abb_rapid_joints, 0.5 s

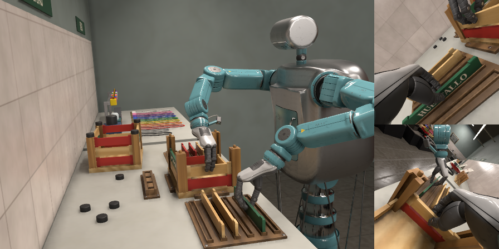R joints 106 0 -112 73 128 -35 -38, 479 140 948, 3 5 -100, -4 100 5, 5, tips 16 36 125, 22 57 126, 5 57 126. L joints 112 90 -131 135 27 -48 71, 412 351 893, 10 0 -99, -99 0 -10, 5, tips 15 -37 125, 21 -57 126, 4 -57 126. Torso joints 290. Base. Camera 735 1334 1338, -15 -97 -19, -98 17 -5
T_ROB_R: MoveAbsJ [106.1,-0.4,-112.5,72.7,127.9,-35.5,-38.2], vmax, fine, tool0;
T_ROB_R: g_MoveTo 5.2;
T_ROB_R: Set_thumb [15.7,36.5,124.7];
T_ROB_R: Set_index [21.6,56.8,125.5];
T_ROB_R: Set_middle [4.5,56.6,125.6];
T_ROB_L: MoveAbsJ [112.2,90.3,-131.4,135.0,27.0,-48.1,71.0], vmax, fine, tool0;
T_ROB_L: g_MoveTo 5.2;
T_ROB_L: Set_thumb [15.1,-37.0,125.3];
T_ROB_L: Set_index [21.1,-57.2,126.1];
T_ROB_L: Set_middle [3.5,-57.2,126.1];
Set_torso [289.9];
Set_base [0.0,0.0,0.0];

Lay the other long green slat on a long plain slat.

T_ROB_R: MoveAbsJ [110.6,10.1,-108.2,79.6,130.3,-43.0,-43.1], vmax, fine, tool0;
T_ROB_R: g_MoveTo 18.1;
T_ROB_R: Set_thumb [15.7,30.5,124.4];
T_ROB_R: Set_index [21.6,64.4,125.1];
T_ROB_R: Set_middle [4.5,63.5,125.3];
T_ROB_L: MoveAbsJ [113.9,92.2,-128.6,136.6,32.4,-50.3,66.5], vmax, fine, tool0;
T_ROB_L: g_MoveTo 0.0;
T_ROB_L: Set_thumb [16.1,-49.4,120.3];
T_ROB_L: Set_index [21.1,-50.4,123.1];
T_ROB_L: Set_middle [4.7,-54.7,124.1];
Set_base [0.1,0.0,0.0];
